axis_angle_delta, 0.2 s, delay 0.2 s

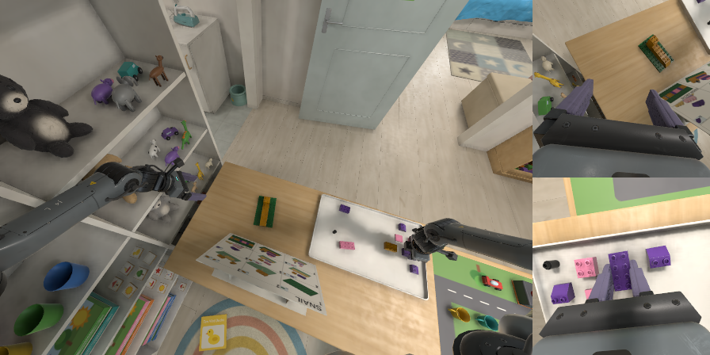R 152 -677 24, -18 -29 -94, -85 53 0, 31. L 613 173 235, 13 -54 -83, -96 -29 4, 94. Base. Camera 224 -17 889, 48 -13 -87, -26 -97 0

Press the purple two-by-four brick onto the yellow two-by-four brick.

right position: 0.8 1.5 3.2; rotation: 0.01 0.00 1.00 2.0; gripper: 0.0
base: 0.0 0.0 0.0
